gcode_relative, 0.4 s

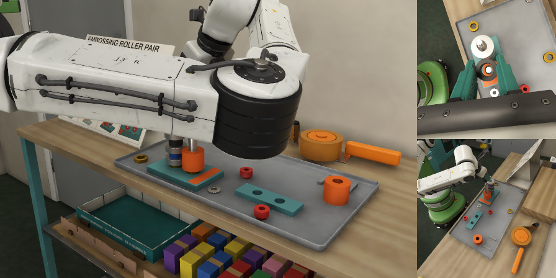R 760 82 212, -1 54 -84, 100 1 -1, 32. Camera 248 -585 432, 60 71 -37, 76 -64 0

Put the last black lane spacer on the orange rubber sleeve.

G91 G1 X0.3 Y1.0 Z-12.3 A0.0 B0.0 C0.0 S22.0
